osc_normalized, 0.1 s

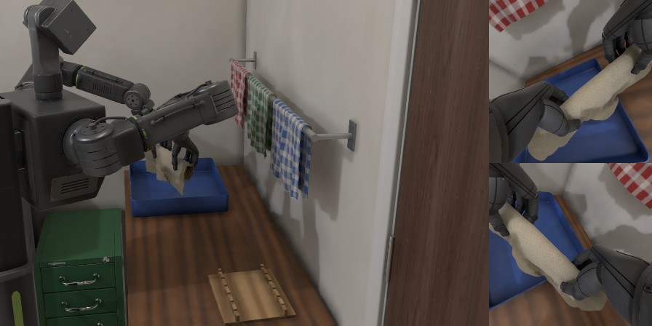R 474 93 168, -26 13 -96, 96 5 -26, 11, tips 13 28 103, 18 52 105, 3 52 104, -10 50 103, -23 52 92. L 483 223 170, -27 -10 -96, -95 19 25, 14, tips 13 -27 104, 18 -56 105, 3 -53 105, -11 -50 102, -23 -53 92. Base. Camera -467 -1337 781, 61 72 -33, 77 -64 2

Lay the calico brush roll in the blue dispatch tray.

[0.000, 0.000, 0.000, 0.000, 0.000, 0.000, 0.99, 0.000, 0.000, 0.000, 0.000, 0.000, 0.000, 0.000, 0.000, 0.000, 0.000, 0.000, 0.000, 0.000, 0.000, 0.000, 0.000, 0.000, 0.000, 0.000, 0.000, 0.000, 0.99, 0.000, 0.000, 0.000, 0.000, 0.000, 0.000, 0.000, 0.000, 0.000, 0.000, 0.000, 0.000, 0.000, 0.000, 0.000, 0.009, -0.004, 0.011]
